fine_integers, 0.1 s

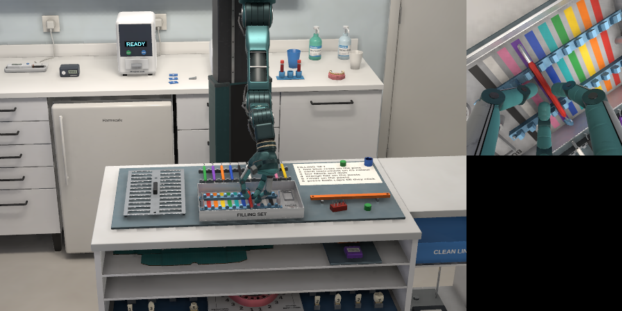R 606 -178 45, -6 -27 -96, -95 -29 14, 24, tips 0 -20 152, 18 10 152, -18 10 153. Base. Camera 2624 -856 1139, -87 26 -41, 29 96 0
60639,-17807,4494,23280,-16982,1629,2380,0,-1988,15242,1775,1025,15227,-1751,1011,15259,0,0,0

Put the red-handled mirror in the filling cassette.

60643,-17820,4495,23280,-16985,1632,2009,0,-1744,15146,1468,871,15115,-1477,855,15149,-9,0,2
